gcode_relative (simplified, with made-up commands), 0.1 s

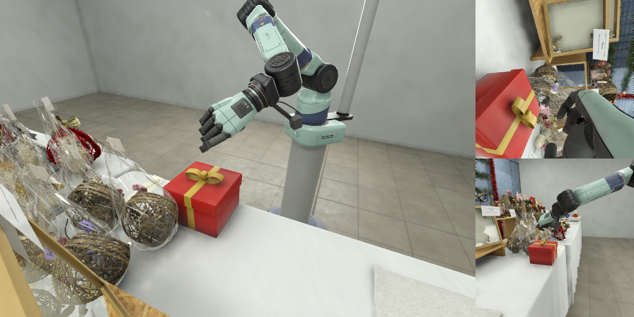R 598 368 176, 53 -41 -74, 69 71 10, 24, tips 16 19 107, 16 75 108, 7 43 73, -10 41 63, -22 40 57. Camera 718 846 426, -33 -80 -50, -93 36 3

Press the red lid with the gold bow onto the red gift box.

G91 G1 X-3.1 Y-1.6 Z3.9 A0.0 B0.0 C0.0 S24.3
M100 (middle) -1.0 0.1 0.3
